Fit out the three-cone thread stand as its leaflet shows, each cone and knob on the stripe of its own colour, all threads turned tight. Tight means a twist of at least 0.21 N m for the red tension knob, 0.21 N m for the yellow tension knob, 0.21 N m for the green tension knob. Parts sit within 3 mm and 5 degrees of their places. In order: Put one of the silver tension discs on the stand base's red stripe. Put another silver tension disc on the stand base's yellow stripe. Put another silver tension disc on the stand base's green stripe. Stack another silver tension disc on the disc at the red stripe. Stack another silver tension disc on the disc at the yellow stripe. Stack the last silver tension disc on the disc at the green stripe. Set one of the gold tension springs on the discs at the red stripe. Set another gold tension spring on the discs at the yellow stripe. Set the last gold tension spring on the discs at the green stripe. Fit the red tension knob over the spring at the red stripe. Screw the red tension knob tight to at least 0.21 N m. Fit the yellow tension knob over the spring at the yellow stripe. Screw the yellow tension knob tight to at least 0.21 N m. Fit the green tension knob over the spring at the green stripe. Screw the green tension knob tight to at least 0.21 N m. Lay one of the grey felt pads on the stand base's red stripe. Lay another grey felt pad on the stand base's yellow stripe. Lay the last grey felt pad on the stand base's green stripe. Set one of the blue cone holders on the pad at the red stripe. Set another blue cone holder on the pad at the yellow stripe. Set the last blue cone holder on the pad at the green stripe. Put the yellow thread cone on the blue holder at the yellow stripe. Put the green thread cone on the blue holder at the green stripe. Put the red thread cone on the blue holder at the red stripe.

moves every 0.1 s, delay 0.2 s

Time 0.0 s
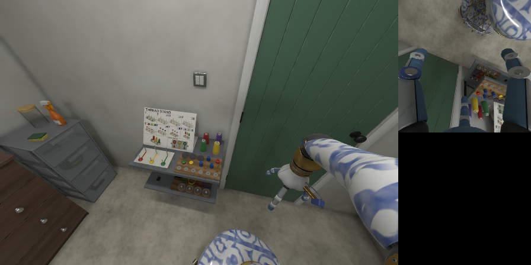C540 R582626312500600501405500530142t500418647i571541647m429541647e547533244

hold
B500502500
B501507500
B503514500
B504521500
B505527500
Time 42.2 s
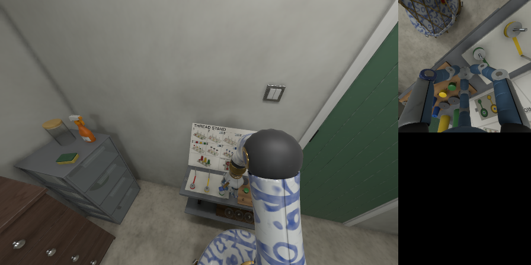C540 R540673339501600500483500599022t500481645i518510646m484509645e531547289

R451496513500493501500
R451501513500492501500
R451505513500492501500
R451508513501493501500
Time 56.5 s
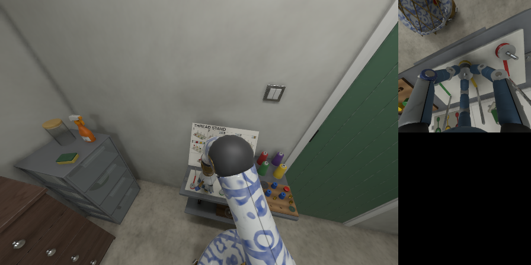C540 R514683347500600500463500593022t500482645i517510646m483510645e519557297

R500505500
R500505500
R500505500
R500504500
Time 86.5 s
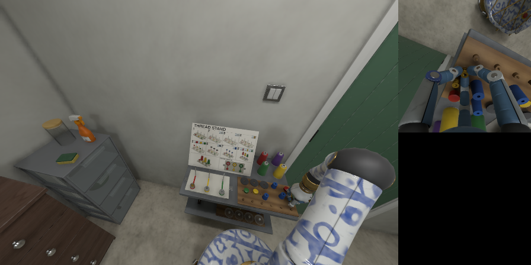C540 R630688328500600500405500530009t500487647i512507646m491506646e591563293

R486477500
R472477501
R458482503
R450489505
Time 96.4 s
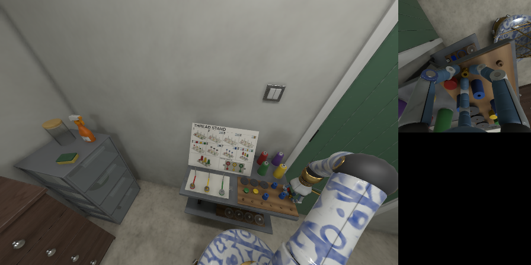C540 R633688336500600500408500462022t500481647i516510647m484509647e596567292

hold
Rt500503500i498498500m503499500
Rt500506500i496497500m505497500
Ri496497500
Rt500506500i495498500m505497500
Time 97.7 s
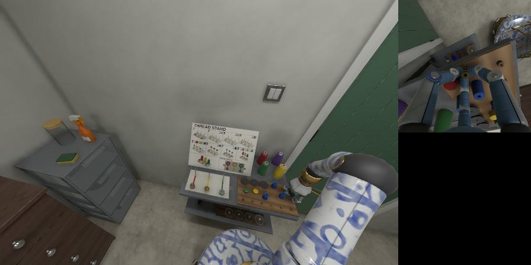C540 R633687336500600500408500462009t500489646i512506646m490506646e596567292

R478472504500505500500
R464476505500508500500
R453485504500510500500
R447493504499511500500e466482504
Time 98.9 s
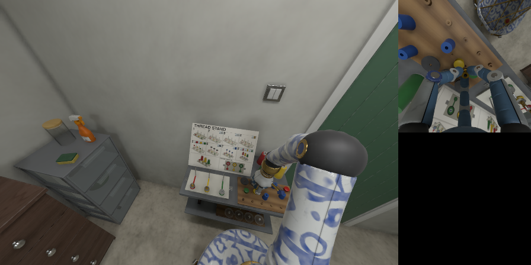C540 R577675340500600500400500503008t500489646i512506646m490506646e561548292

R446498503500511500500
R446498503500512501500m515493491
R447499502499511501500
R452500502499509500500e472502501
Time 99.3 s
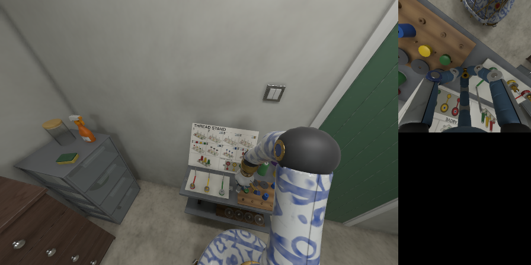C540 R553674341500600501402500520008t500489646i512506646m490506646e549547291

R459501502500507500500
R474502501
R489504501
hold
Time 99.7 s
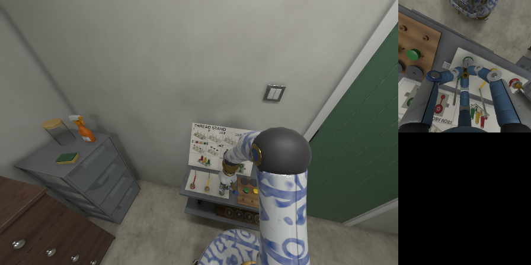C540 R536674342501600500405501530008t500489646i512506646m490506646e539547292

hold
hold
hold
R500500500
hold
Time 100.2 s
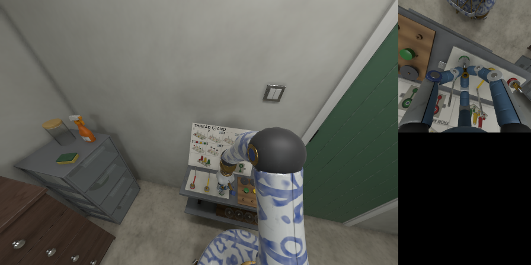C540 R535675342500600500405500530008t500489646i512506646m490506646e539548292

hold
R501500500
R502501501
R502501501
R501502500
R501502500m515494491
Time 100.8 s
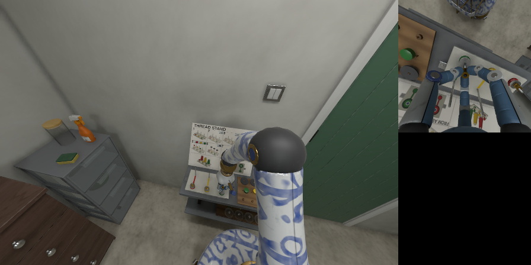C540 R535675342500600500405500530008t500489646i512506646m490506646e539548293

R500502500
R500502500
R500502500
R500502500
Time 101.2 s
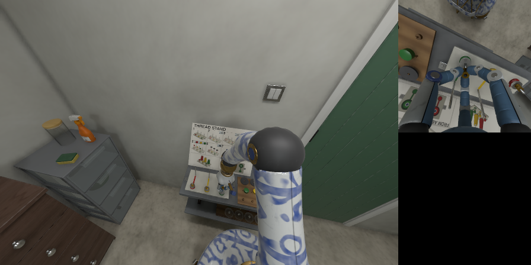C540 R535676342500600500405500530008t500489646i512506646m490507646e539549294

R500502500
R500502500
R500502500
R500503500
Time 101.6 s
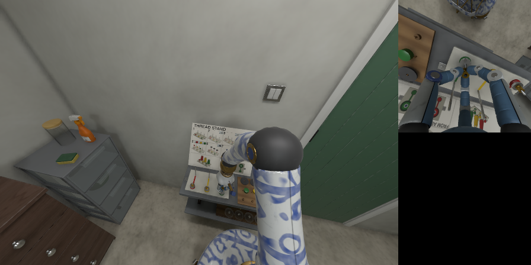C540 R535677342500600500405500530008t500489646i513506646m491507646e539549294

R501504500
R501504500
R500504500
R500505499
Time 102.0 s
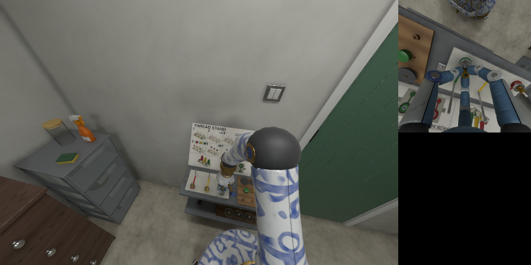C540 R536679342500600500405500530008t500489646i513506646m491507646e539550295

R500505499
R500505500
R500505500
R500505500t501511495i482492490m514492492
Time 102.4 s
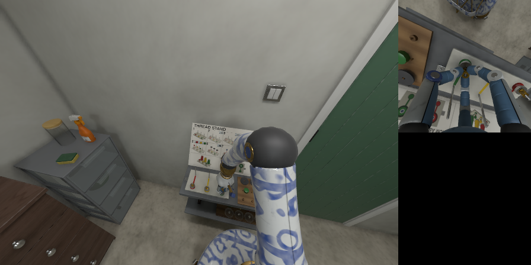C540 R535681342500600500405500530008t500489646i513506646m491507646e539551297

R500505500
R500503500
Rt501511494i482491489
hold
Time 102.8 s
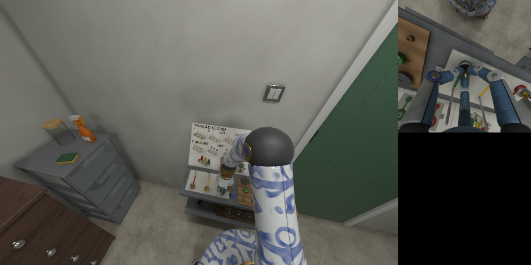C540 R535683342500600500405500530008t500489646i512507646m490506646e538552298

R500500500
hold
Rt501505497i491495495m508496496
Rt500499500i500499500m501500500
R500500500500499500500i501500500m499500500
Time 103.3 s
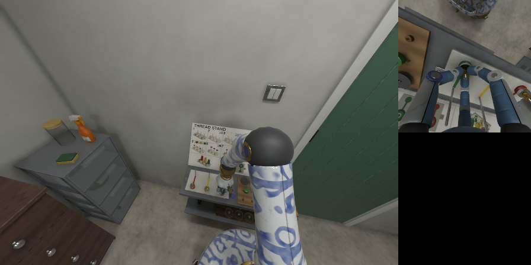C540 R535683342500600500405500530008t500489646i512507646m490506646e538552298

R500499500t500499500i501501500m499501500
R501495500500499500500t500499500i501501500m498501500
R503488500t500498500i502502500m498501500
R511483499500501500500t500491500i507505500m492504500
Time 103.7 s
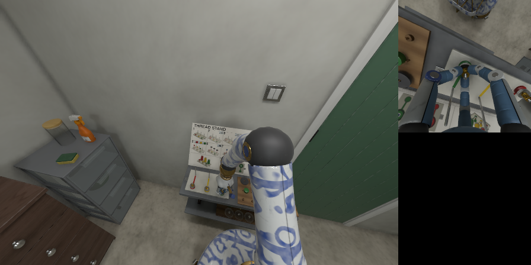C540 R535683342500600500404500529013t500487646i514508647m488507647e539552298

R525482498500503500500t500488500i509506500m490505500
R538485499500506500500i507504500
R547491500500508500500i503502500
R551498501500509500500
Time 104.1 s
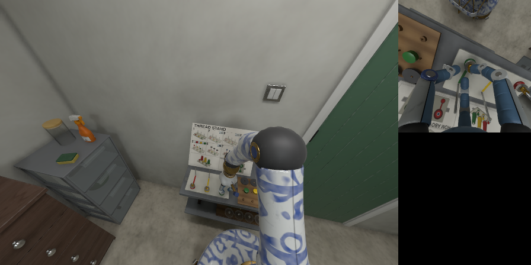C540 R543676342500600500405500531030t500477646i521512647m481511646e544548293

R552503502500509500500
R552504503500509500500e520507508
R552504504500509500500
R551503504500508499500
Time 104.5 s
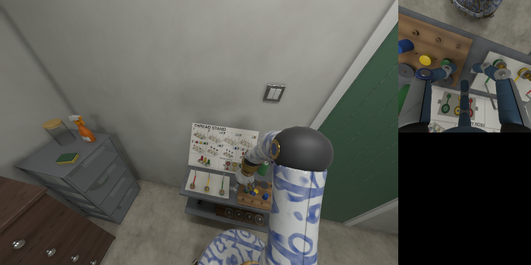C540 R565676342500600500410499544036t500474646i523513647m478513647e554549294

R552500504500508499500
R552497504500509500500
R551494503500509500500
R551492503500509499500
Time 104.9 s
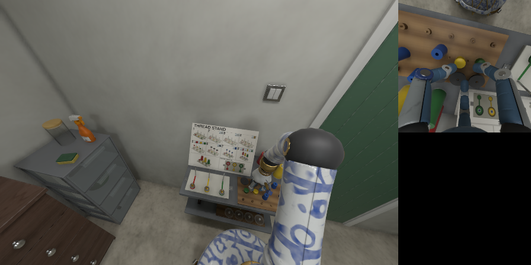C540 R588676344500600500416500555036t500474646i523513647m478513647e565553297

R551492503500509499500
R552496503500509500500
R552501503501509500500
R548507503501508499500
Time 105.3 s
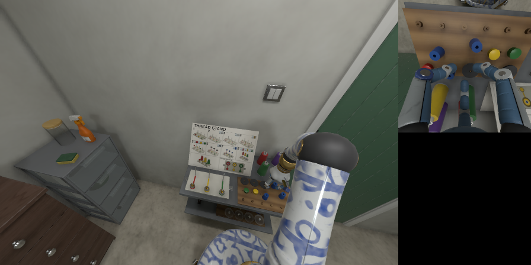C540 R611673345500600500425500566036t500474646i523513647m478513647e575557298

R542511502500506499500
R531513501e516519509
R516512500
R505507500501501499500
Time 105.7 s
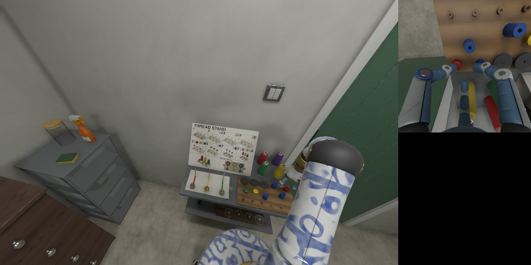C540 R630677346499600500432500573036t500474646i523513647m478513647e585566301

R501503501
hold
hold
R499499500
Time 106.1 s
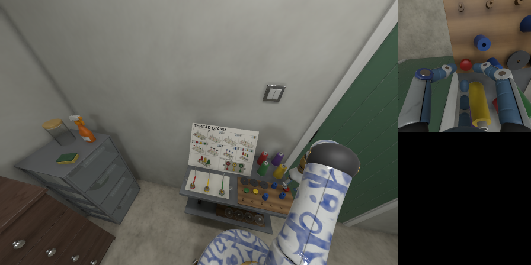C540 R633680346500600500433500574036t500474646i523513647m478513647e585568302

hold
hold
hold
R499505500
R498511500
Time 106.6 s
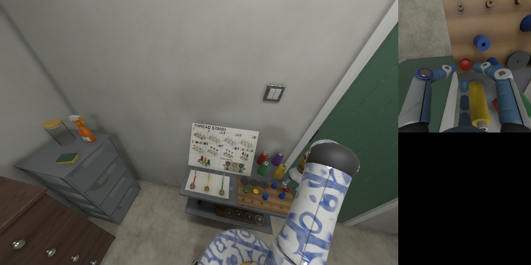C540 R633679346500600500433500574036t500474646i523513647m478513647e585568302

R498517500
R499518500
R499514499
R500509499
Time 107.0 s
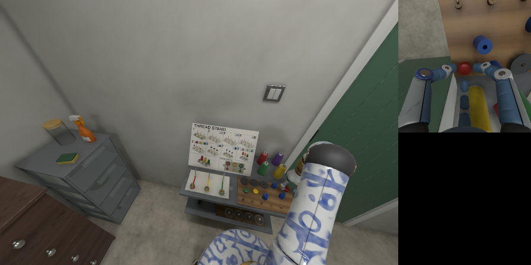C540 R632686346500600500433500574036t500474646i523513647m478513647e587571304

hold
R500501500
hold
hold
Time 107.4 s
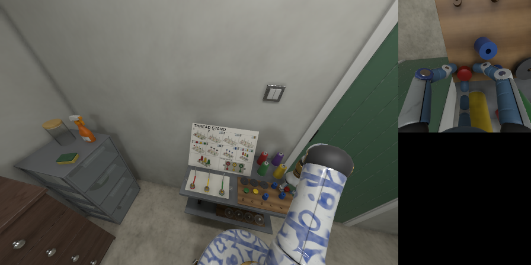C540 R632688346500600500433500574036t500474646i523513647m478513647e587572304

Rt500502500i497498500m503499500
Rt500505500i496497500m504498500
Ri496497500m504498500
Rt500505500i495497500m504497500
Rt500505500i495497500m504497500
Rt500502500i498499500m505497500
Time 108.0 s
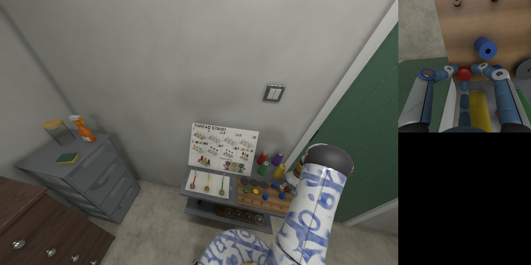C540 R632688346500600500433500574027t500479646i519511647m481511647e587572304

Rt500505498i493496497m507496497
Rt500510495i486492492m514492492
R500499500t500515492i480489488m519489488
R500494500
R498488500i482490489
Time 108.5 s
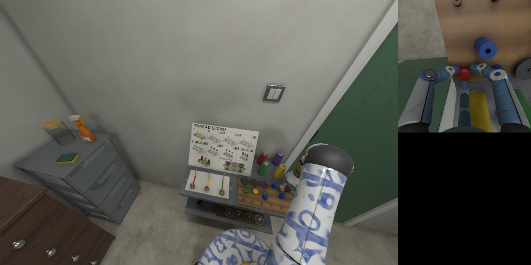C540 R632688346500600500433500574022t500481646i517509647m483510647e587572304

R488482498500499500500t500513494i482490490
R476477496
R464476496499497500500
R456478496499496500500
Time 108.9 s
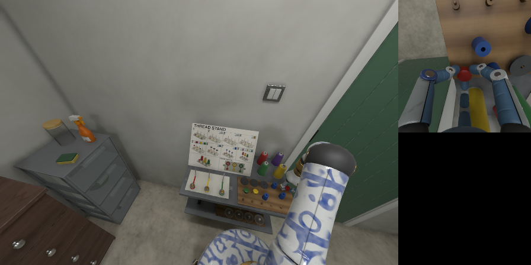C540 R628682346500600501432500573022t500482646i516509646m483510646e583565302

R451483497500495500500
R448488497500495501500
R447493499499495501500
R447497500499495501500
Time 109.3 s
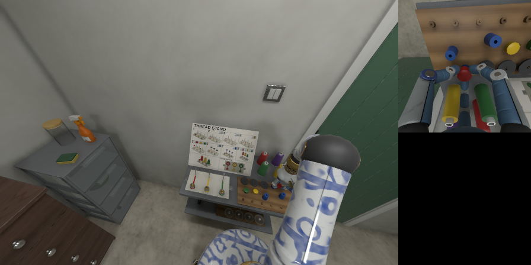C540 R609674344501600501428500569022t500481646i516509646m483510646e571555297

R447499501499495500500e472491497
R448501500499495500500e472493498
R447501501500495501500e475494498
R448501501500495501500e477495497
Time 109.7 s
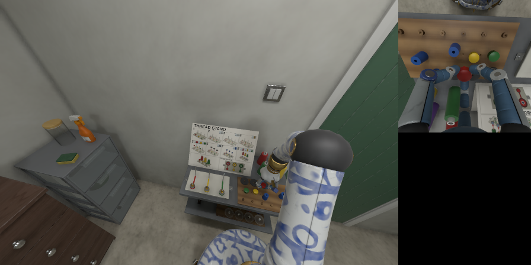C540 R586673344501600500423501564022t500481646i516509646m483510646e558550295

R448501501500495500500
R447500501500495500500
R447498502500495501500
R448496501500494501500
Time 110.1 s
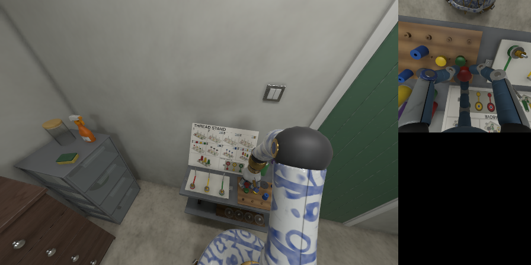C540 R563673345501600500418500558022t500481646i516509646m483510646e548548294

R448495501500495501500
R448494502500495500500
R448494503499495500500i482491491m519490489
R448495503500495501500
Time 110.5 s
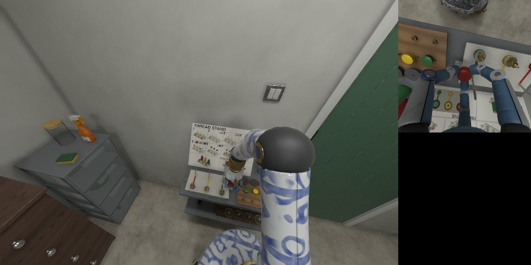C540 R540672346500600501414500551022t500481646i516509646m483510646e538547292

R448498504500495501500
R448500506500495500500
R448502508500495500500e474511505
R449505508500495501500e474513507
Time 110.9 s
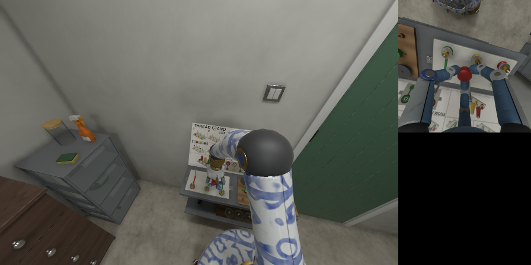C540 R517670347500600500410500544022t500482646i516509646m483510646e529550293

R455507507500496501500
R463508507
R477507504
R491506502
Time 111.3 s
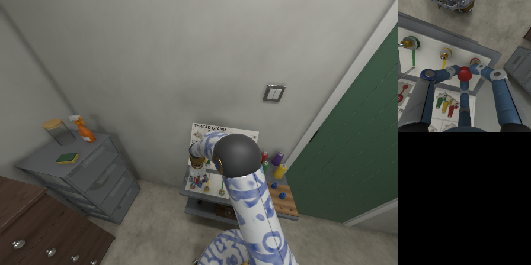C540 R496673350500600500408501539022t500482646i516509646m483510646e519556296

R498503501
R500501500
hold
hold
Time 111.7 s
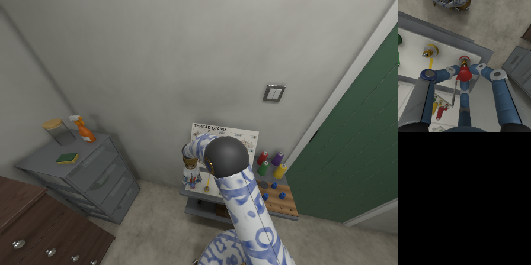C540 R491675351500600500408500539022t500482646i516509646m483510646e517557297

hold
R501501499i481492490m519489488
R501502499
R500503499
R500503500
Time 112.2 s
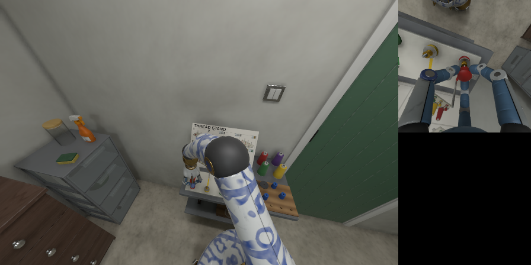C540 R492675351500600500408500539022t500482646i516509646m483510646e517557297

R500503500
R500503500
R500503500
R500503500
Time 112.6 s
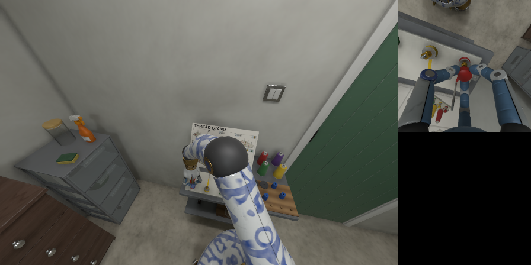C540 R492677351500600500408500539022t500482646i516510646m483510646e517558298

R500503500
R500503500
R500502500
R500502500
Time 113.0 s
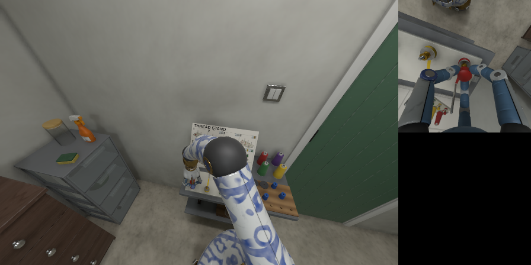C540 R492678351500600500408500539022t500482646i516510646m483509646e517559298

R500502500
R500502500
R500503500
hold
R500500500
hold
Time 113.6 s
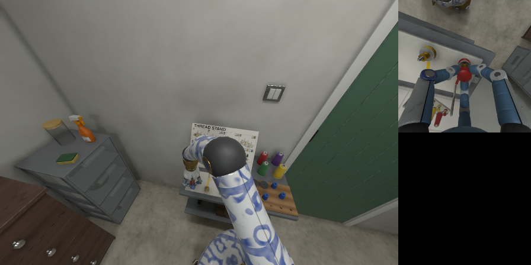C540 R492679351500600500408500539022t500481646i516509646m483509646e516559299

hold
Ri483491491
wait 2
R500500500500503500500
R500500500500521500500
R500501500500541499500
R500501500500551499500
R501500500501553500500
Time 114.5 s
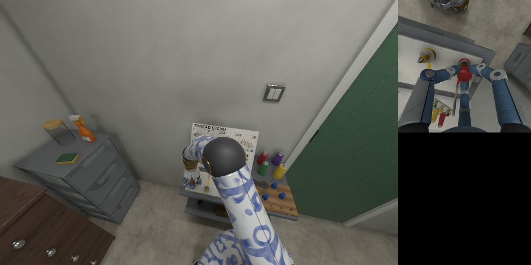C540 R492679351500600500418500557022t500481646i516509646m483510646e514560297

R501500500501553500500
R501500500500552499500
R501500500500552499500i481492490m519489489
R501500500500552500500e482505491
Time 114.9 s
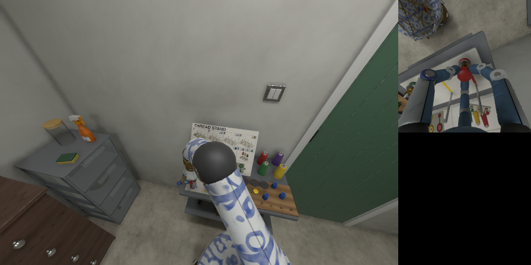C540 R492679351500600500483500599022t500482646i517509646m484510646e508560294

R501500499500552500500
R501500499500553499500
R501500500500553499500
R501500499500552499500
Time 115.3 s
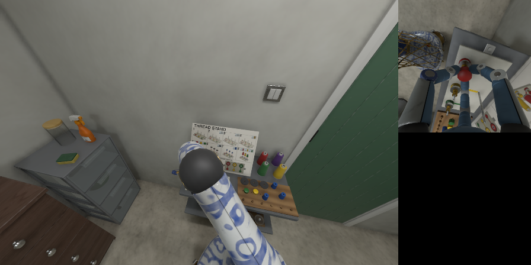C540 R492679351499600500557500582022t500482646i517509646m484510646e501563290

R502500499500552499500
R502500499500552499500
R501500499500552499500i480493490m518489490
R501500499500553500500
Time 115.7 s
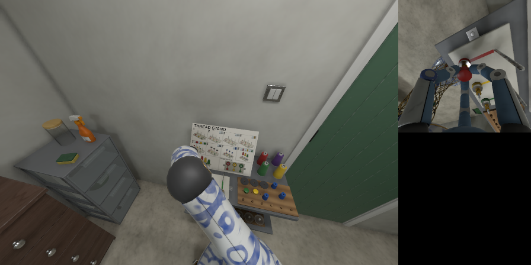C540 R492679351500600500598500517022t500481646i517509646m484510646e495566287

R501500499501553500500e484512491
R501500499500552499500
R501500499500552499500
R501500500500549500500
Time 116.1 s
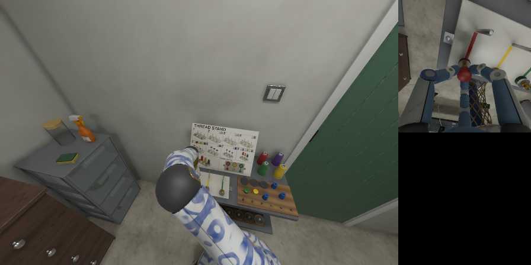C540 R492679351500600501582501442022t500481646i516509646m483510646e488570284

R501500500500531500500
hold
hold
hold
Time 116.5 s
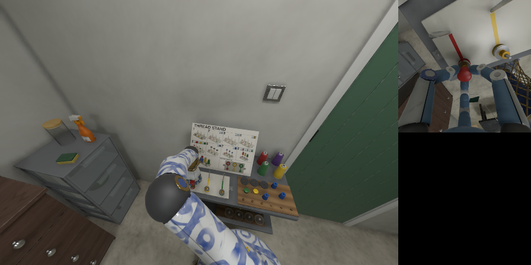C540 R492679351500600500538500408022t500482646i516509646m483510646e485573282

R500500499t500507497i491496496m510494495
R500500498500499500500t500501500i500499500m501500500
R500500499500497500500t500499500i501500500m499501500
R500500499500492500500t500499500i501501500m499501500
R500501499500474500500t500499500i501501500m499501500
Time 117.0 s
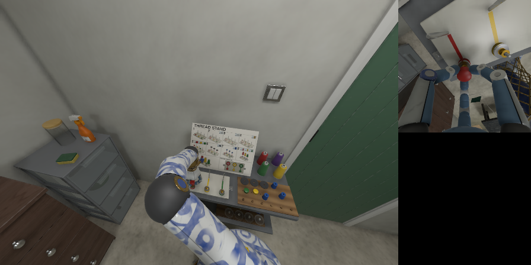C540 R492679351500600500539501408024t500480647i517509647m482509647e485573282

R500501499499456500500t500498500i502502500m498502500e508492505
R499500499499447500500t500497499i503502500m497502500
R499500500500446500500
R500499500500446501500i502501500
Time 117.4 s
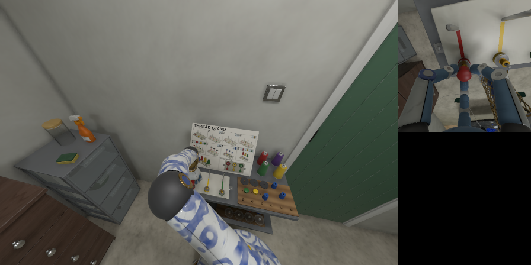C540 R492679351500600500576500435029t500477647i518511647m480511647e489570284

R500499500500446501500
R501500500500446500500i501500500
R500500500499446500500t500500501i501500500e513494507
R500499500499446500500
